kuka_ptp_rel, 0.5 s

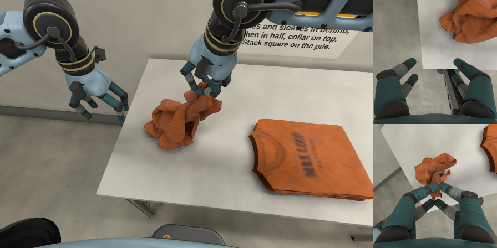R joints 123 26 -99 108 -76 74 22, 439 3 1130, 29 17 -94, -45 -84 -30, 0, tips 19 -1 129, 19 14 130, -19 7 128, -19 -8 127. L joints 86 66 -70 123 -82 104 -32, 390 244 1062, 0 0 -100, 0 -100 0, 70, tips 19 43 131, 19 -43 131, -19 -43 131, -19 43 131. Torso joints 715. Base. Head 6 54. Camera 126 8 1405, 58 6 -82, 10 -100 0

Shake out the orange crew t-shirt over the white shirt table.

R: PTP_REL {A1 0.46, A2 -0.08, A3 0.46, A4 -0.65, A5 0.75, A6 0.65, A7 -0.51}
L: PTP_REL {A1 0.32, A2 -0.33, A3 0.66, A4 -0.43, A5 0.54, A6 0.80, A7 0.05}
L: GRIP(70.3)
SET_torso({t1 44.3})
